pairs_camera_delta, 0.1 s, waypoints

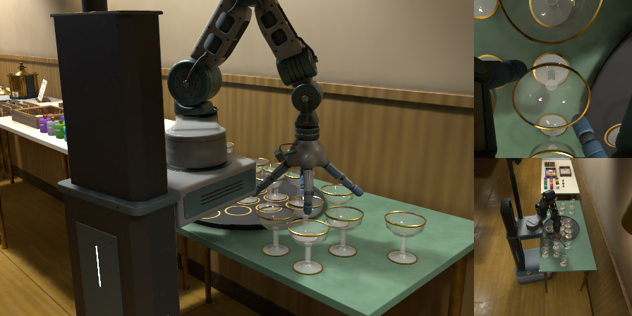R 173 106 1250, 2 97 26, 5 -26 96, 81, tips 0 -53 157, 130 0 132, 0 47 158, -130 0 132. Base. Camera 1227, -2 -97 -26

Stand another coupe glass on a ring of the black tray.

position x=+0 y=-1 z=+0 rotation rx=+0.1 ry=+0.5 rz=+0.2 grip=-14 thumb thumb_x=+0 thumb_y=+5 thumb_z=+0 index index_x=+0 index_y=+0 index_z=+0 middle middle_x=+0 middle_y=-6 middle_z=-1 ring ring_x=+0 ring_y=+0 ring_z=+0 | base forward=+0 left=+0 turn_left=+0.0
